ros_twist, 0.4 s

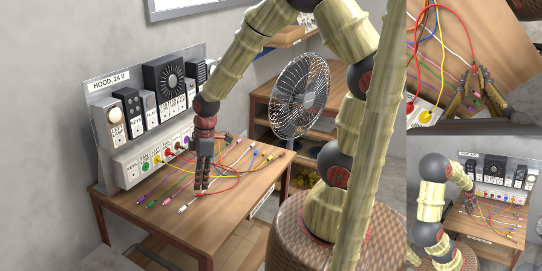R 452 32 63, 7 9 -99, -72 69 1, 20. Camera -63 692 679, 53 -71 -47, -81 -58 -4

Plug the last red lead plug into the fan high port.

twist: {linear: {x: -0.010, y: -0.011, z: -0.065}, angular: {x: 0.00, y: 0.01, z: 0.02}}
gripper: {position: 0.020}
